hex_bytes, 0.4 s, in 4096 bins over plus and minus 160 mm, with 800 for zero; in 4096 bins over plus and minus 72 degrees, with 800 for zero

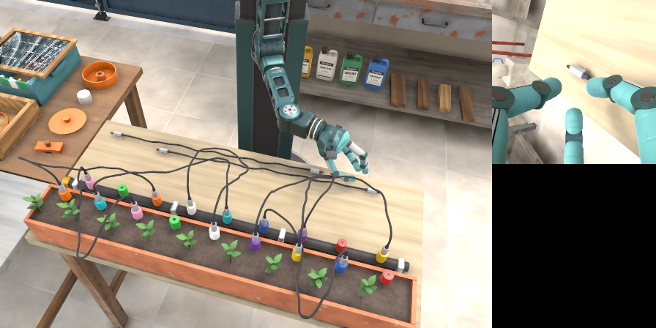R 312 917 716, 66 64 -39, -55 76 34, 29, tips 0 -23 153, 20 11 153, -20 11 153. Base. Camera 982, 0 78 63, 100 0 0

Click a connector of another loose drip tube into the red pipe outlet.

80881B8B77F28087F8CD0800800800800800800800800800800800800
